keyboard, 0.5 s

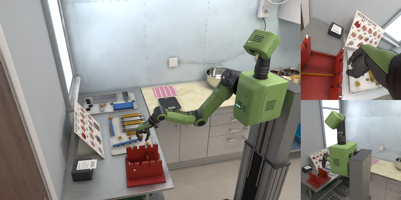R -74 961 1213, 0 100 -1, -97 0 25, 17, tips 15 31 124, 23 63 125, 6 63 126, -10 40 66. Base. Camera 1973, -2 49 87, 100 3 0

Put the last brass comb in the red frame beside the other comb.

> d4 f41 w126 i1 e27 l3
